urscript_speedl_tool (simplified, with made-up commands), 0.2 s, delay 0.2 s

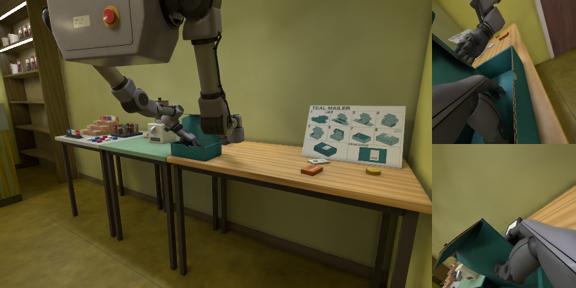R -16 190 1230, -84 10 53, 54 0 84, 30, tips 15 27 123, 23 71 125, 5 72 124, -13 69 122, -33 69 109. L -158 315 1222, 2 100 1, -98 2 17, 92, tips 15 7 124, 25 -100 126, 5 -101 125, -16 -100 122, -38 -96 106. Base. Camera 1110, 0 21 98, 100 2 0

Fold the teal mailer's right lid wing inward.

right: speedl(in_tool([0.001, 0.007, 0.007, -0.49, -0.01, 0.05]), a=5)
right: rq_move(193)
right: set_thumb([0.000, 0.000, 0.000])
right: set_index([0.000, 0.000, 0.000])
right: set_middle([0.000, -0.006, -0.004])
right: set_ring([0.000, 0.000, 0.000])
right: set_little([0.005, -0.006, 0.000])
left: speedl(in_tool([0.000, 0.000, 0.000, 0.00, 0.00, 0.00]), a=5)
left: rq_move(13)
left: set_thumb([0.000, 0.000, 0.000])
left: set_index([0.000, 0.000, 0.000])
left: set_middle([0.000, 0.000, 0.000])
left: set_ring([0.000, 0.000, 0.000])
left: set_little([0.000, 0.000, 0.000])
set_base([0.000, 0.000, 0.00])
